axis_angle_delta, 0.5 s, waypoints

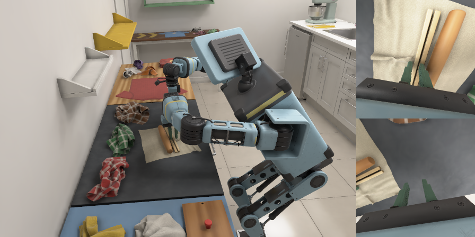R 474 -328 897, 0 -2 -100, 0 -100 2, 34. L 488 -89 824, 0 0 -100, 98 18 0, 18. Base. Camera 517 1195 1600, -4 -88 -46, -100 7 -4

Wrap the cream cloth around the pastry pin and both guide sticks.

right position: -0.1 0.4 -0.1; rotation: 0.00 -0.01 1.00 0.7
left position: -0.3 0.5 3.2; rotation: -0.01 0.06 -1.00 5.4; gripper: 2.1
base: 0.0 0.0 0.0
